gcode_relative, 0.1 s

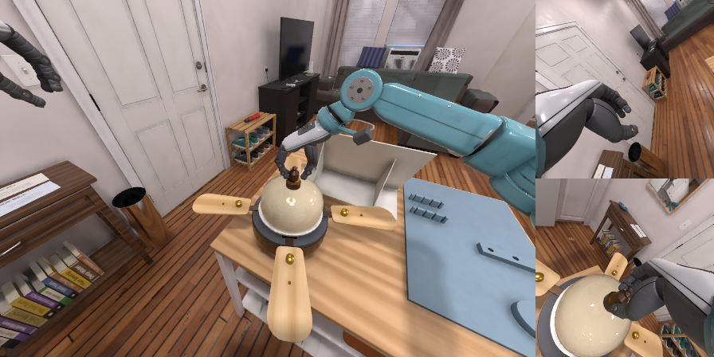R 538 -70 264, -1 0 -100, 20 98 0, 29, tips 16 25 125, 22 69 125, 4 69 125. L 507 388 467, 34 1 -94, -94 -5 -34, 26, tips 15 -26 124, 21 -68 125, 5 -68 125. Base. Head 0 39. Camera 173 0 543, 78 0 -63, 0 -100 0

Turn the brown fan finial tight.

T1 G91 G1 X-0.3 Y-0.6 Z0.3 A0.0 B0.2 C9.2 S29.2
T2 G91 G1 X0.0 Y0.0 Z0.0 A0.0 B0.0 C0.0 S26.2
